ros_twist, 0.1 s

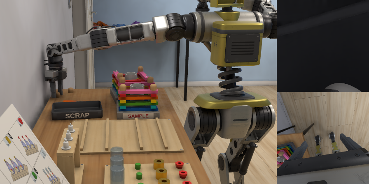R 402 -31 243, 0 0 -100, 0 -100 0, 110. L 308 703 7, 0 0 -100, 83 -56 0, 42. Base. Camera -1422 656 509, 94 -19 -28, -19 -98 1

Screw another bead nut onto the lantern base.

right_twist: {linear: {x: 0.000, y: 0.000, z: 0.000}, angular: {x: 0.00, y: 0.00, z: 0.00}}
right_gripper: {position: 0.110}
left_twist: {linear: {x: 0.000, y: 0.000, z: 0.000}, angular: {x: 0.00, y: 0.00, z: 0.00}}
left_gripper: {position: 0.002}
cmd_vel: {linear: {x: 0.000, y: 0.000}, angular: {z: 0.00}}
